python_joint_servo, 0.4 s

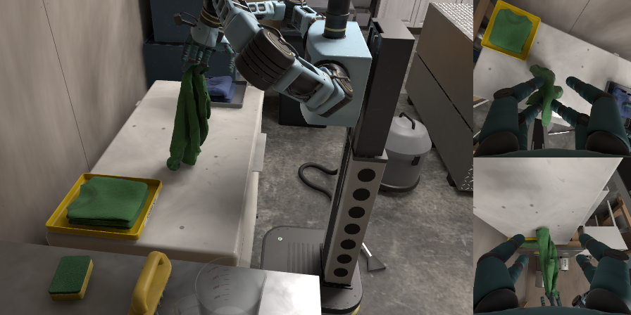R joints 96 76 -92 111 -49 69 28, 431 -192 201, 0 71 -71, -100 0 0, 79, tips 19 -48 131, 19 47 131, -19 47 131, -19 -48 131. L joints 134 45 -98 113 -75 90 -2, 448 138 346, 42 0 -91, 31 -94 15, 31, tips 19 28 131, 19 -19 131, -19 -13 132, -19 1 125. Torso joints 694. Base. Camera 193 1132 764, 10 -80 -59, -99 -13 1
right.servo_j([1.674, 1.329, -1.605, 1.930, -0.850, 1.202, 0.484])
right.gripper.move(0.079)
right.move_thumb(0.019, -0.048, 0.131)
right.move_index(0.019, 0.047, 0.131)
right.move_middle(-0.019, 0.047, 0.131)
right.move_ring(-0.019, -0.048, 0.131)
left.servo_j([2.340, 0.780, -1.704, 1.972, -1.316, 1.573, -0.040])
left.gripper.move(0.031)
left.move_thumb(0.019, 0.028, 0.131)
left.move_index(0.019, -0.019, 0.131)
left.move_middle(-0.019, -0.013, 0.132)
left.move_ring(-0.019, 0.001, 0.125)
torso.move(0.694)
base.move(0.000, 0.000, 0.000)

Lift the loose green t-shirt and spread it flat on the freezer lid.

right.gripper.move(0.080)
right.move_index(0.019, 0.048, 0.131)
right.move_middle(-0.019, 0.048, 0.131)
left.servo_j([2.410, 0.715, -1.673, 1.841, -1.232, 1.651, 0.099])
left.gripper.move(0.032)
left.move_index(0.019, -0.020, 0.130)
left.move_middle(-0.019, 0.001, 0.126)
left.move_ring(-0.019, -0.004, 0.121)
